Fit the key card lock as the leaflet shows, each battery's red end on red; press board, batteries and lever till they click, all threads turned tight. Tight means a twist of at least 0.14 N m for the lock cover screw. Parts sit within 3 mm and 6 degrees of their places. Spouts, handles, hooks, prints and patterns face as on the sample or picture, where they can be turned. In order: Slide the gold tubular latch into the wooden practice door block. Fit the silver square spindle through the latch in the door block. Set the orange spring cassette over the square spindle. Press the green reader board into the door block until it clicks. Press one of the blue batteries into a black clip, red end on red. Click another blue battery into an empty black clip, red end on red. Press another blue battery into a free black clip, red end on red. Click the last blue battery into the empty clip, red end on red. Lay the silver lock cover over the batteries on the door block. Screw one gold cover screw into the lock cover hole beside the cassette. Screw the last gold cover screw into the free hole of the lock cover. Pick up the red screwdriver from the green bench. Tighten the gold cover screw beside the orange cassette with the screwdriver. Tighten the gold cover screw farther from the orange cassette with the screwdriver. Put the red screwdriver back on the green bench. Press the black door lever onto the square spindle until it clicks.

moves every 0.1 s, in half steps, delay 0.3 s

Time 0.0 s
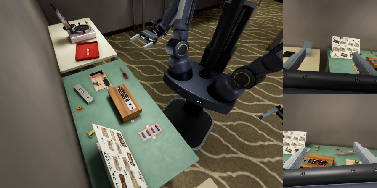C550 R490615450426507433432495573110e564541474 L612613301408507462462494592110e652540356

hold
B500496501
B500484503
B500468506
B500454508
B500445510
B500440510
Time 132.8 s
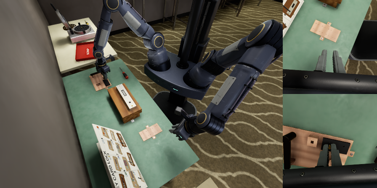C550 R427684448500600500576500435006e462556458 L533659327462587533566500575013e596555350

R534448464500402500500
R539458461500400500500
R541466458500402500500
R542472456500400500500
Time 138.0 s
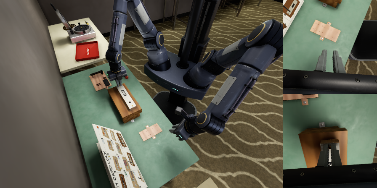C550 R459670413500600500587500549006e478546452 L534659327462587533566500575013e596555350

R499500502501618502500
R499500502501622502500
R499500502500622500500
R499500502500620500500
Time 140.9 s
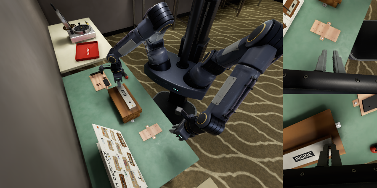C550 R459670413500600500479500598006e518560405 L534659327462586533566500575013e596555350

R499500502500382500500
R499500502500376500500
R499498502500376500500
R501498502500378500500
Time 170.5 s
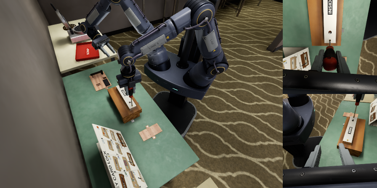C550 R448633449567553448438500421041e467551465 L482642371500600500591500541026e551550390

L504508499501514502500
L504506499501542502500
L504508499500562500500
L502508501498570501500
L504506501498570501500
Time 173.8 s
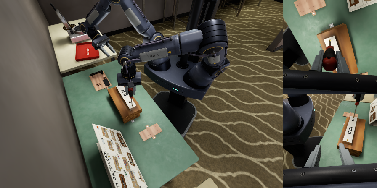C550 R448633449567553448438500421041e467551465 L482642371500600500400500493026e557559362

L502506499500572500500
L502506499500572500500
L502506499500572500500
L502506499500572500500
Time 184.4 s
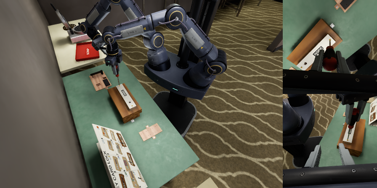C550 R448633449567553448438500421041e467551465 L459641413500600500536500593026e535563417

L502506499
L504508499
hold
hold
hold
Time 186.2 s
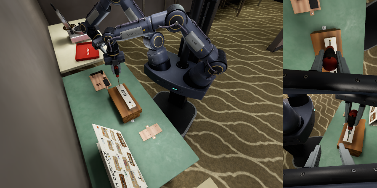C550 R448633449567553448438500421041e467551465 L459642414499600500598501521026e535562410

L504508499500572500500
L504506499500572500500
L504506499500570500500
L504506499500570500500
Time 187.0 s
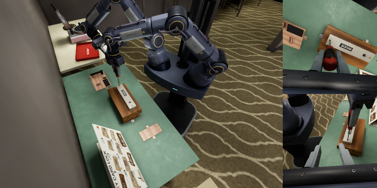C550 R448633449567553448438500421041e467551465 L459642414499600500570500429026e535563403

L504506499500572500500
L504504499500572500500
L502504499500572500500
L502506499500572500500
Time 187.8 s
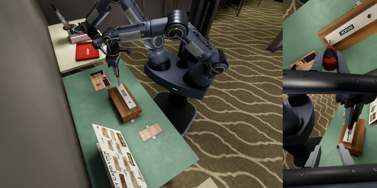C550 R448633449567553448438500421041e467551465 L459642413500600500479500402026e534564396

L502506499500572500500
L502506499500572500500
L502506499500572500500
L502506499500572500500
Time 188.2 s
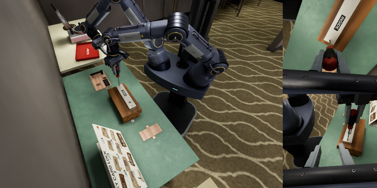C550 R448633449567553448438500421041e467551465 L459642413500600500434500425026e533565393

L502506499500572500500
L502506499500570500500
L502506499500572500500
L502506499500572500500
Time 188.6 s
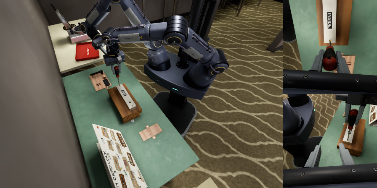C550 R448633449567553448438500421041e467551465 L459642413500600500408500460026e533567390

L502504499500572500500
L502506499500572500500
L502506499500572500500
L502506499500572500500
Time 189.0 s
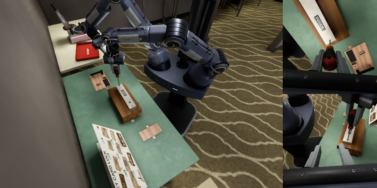C550 R448633449567553448438500421041e467551465 L459642413500600499401500514026e532569387

L502508499500572500500
L502508501500570500500
L502508501500572500500
L502508501500562500500
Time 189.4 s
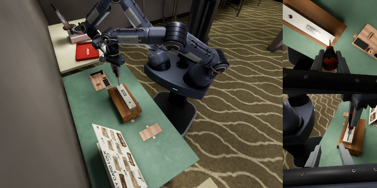C550 R448633449567553448438500421041e467551465 L459642413500600499421500561026e531571385

L502508499502544499500
L502508499500532500500
L504508501500526500500
L504508501500526500500
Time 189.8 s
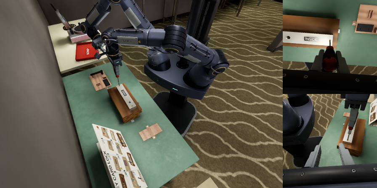C550 R448633449567553448438500421041e467551465 L459642413500600499456500590026e531572383

L504508499500526500500
L502498499500498500500
hold
hold
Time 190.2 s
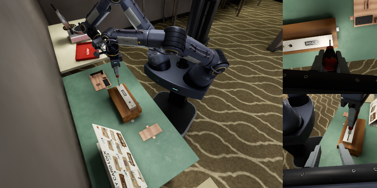C550 R448633449567553448438500421041e467551465 L459642413499600500475500597026e531573382

hold
hold
L504488501501498502500
L504480501499490502500
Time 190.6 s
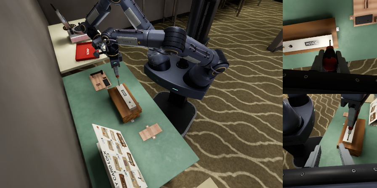C550 R448633449567553448438500421041e467551465 L459642413500600500474500597026e530573383

L508478498497468505500
L513486494496444509500
L519492493493422512500
L523498492490408511500
L525500491490398509500
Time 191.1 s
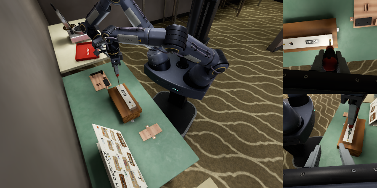C550 R448633449567553448438500421041e467550465 L459639413498600499464501593026e532571383

L525502491489396507500
L525502491491396504500
L523504494494396502500
L523504494498398499500
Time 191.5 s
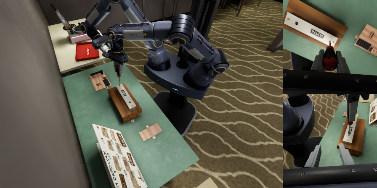C550 R448633449567553448438500421041e467551465 L463639411494599490417500555026e537563386

L522504498499398498500
L524504498500394500500
L522504498500396500500
L520504499500398500500
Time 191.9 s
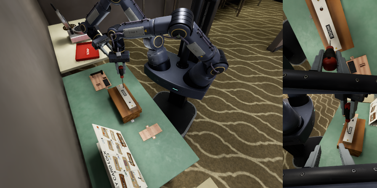C550 R448633449567553448438500421041e467551465 L467640410502599484401500486026e537561393

L519504501500398500500
L521504501498396499500
L521504501498400494500
L521504501499398490500
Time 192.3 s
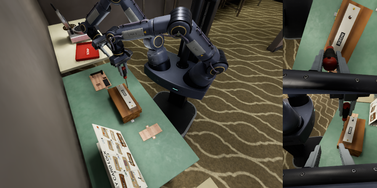C550 R448633449567553448438500421041e467551465 L471641409513599490437500423026e537561396

L519504501503398487500
L519504503506398482500
L518502506511400479500
L517502508517402477500
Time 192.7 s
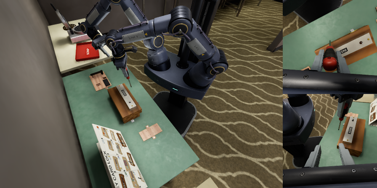C550 R448633449567553448438500421041e467551465 L475642409520598501505500400026e537561396

R504498499 L517500508523402477500
R510500489 L515500509530404480500
R519504476 L510500508535406485500
R534508456 L506500507539404492500
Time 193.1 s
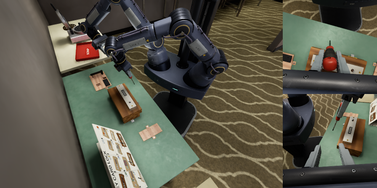C550 R448633449567553448438500421041e467551465 L478643410525594525570501428026e537561392

R547510436 L503498505541404498500
R556514423499502498500 L502498501540404504500
R556514423 L501498498536408511500
R553514426 L503500495528414513500
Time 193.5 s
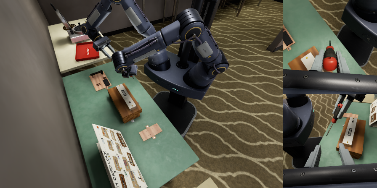C550 R450634446567553448438500421041e469549464 L480644412511583555598500480026e545558381

R549512433 L506500490520424513500
R538510447 L506502490513438511500
R527506462 L508504490508454506500
R517502479 L506502492503474503500
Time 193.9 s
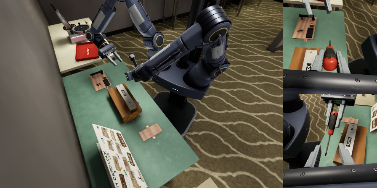C550 R461637430567553448438501422041e474546463 L480644412464565568589500546026e560552369

L505500497
hold
hold
hold
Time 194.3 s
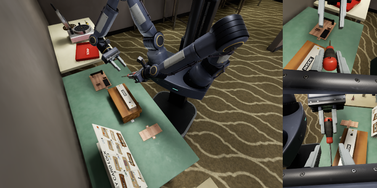C550 R468639420567553447438501422041e475546461 L481645410435556552563500578026e569555358

hold
R508502498 L502498501500498500500
R511506495500502500500
R513506493
R513506493 L502500499
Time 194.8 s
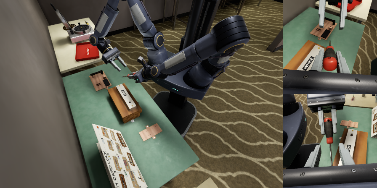C550 R468639419567553447438501422041e475545462 L481644410435556551562500578026e569555358

R518510489
R523514484
R531520477
R535524476
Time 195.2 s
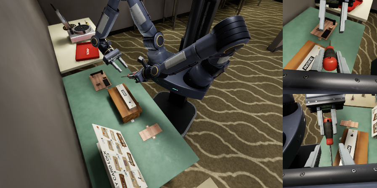C550 R470640418566553447437501422041e475545461 L481644410435556551561500579026e569555357

R533524477
R526518481
R516508490
hold
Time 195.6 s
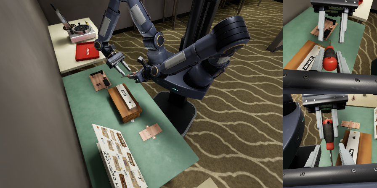C550 R475644415567552447437501422041e475546459 L481645410435556551561500579026e569555357

L502498501
hold
R502500499500500500460
hold
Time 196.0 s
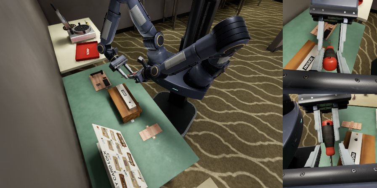C550 R479647411566553447437501422041e474547457 L481645410435556551561500579026e569555357

hold
R502498501
hold
hold
hold
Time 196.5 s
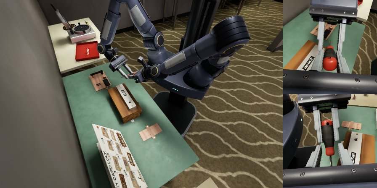C550 R479647411566552447437501422037e474547457 L481645410435556551561500579026e569555357

hold
L502498501500500500518
hold
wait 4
L507496496
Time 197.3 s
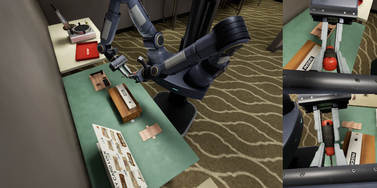C550 R479647411567552447437501422021e474547457 L481644410435556551561500579026e569555358

L516488490
L531474477
L549460464
R500500508 L560460451
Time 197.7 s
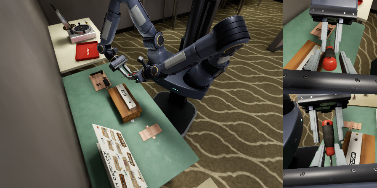C550 R479647411566552447437501422021e474547457 L481644410435556551561500579044e569555358

R495502522501502504500 L561474442497502497500
R488510547504506507500 L558492429494502493500
R478518574509510510500 L557508419493502489500
R473528594514516513500 L557518410491502488500
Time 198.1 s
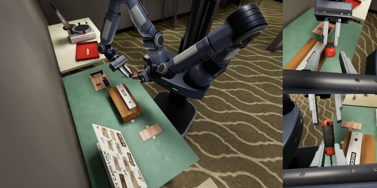C550 R479647412567552447437501422021e474547457 L490638403434556551561500579044e581548362

R470534599517518516500 L555524411491502488500
R469540603520520520500e507494525 L557528409488502487500
R467546604522520521500e503498518 L554530407488502485500
R469552601524522521500 L552530408488502485500
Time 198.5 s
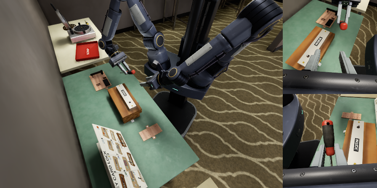C550 R475651425559559445432501427021e475546463 L501638386439562549562500578044e590544366

R470556597524522519500 L553532410488502485500
R470564591524522519500 L553532410488502485500
R473576586525520516500 L553534410488502485500
R478586572523518515500 L553534410488502487500
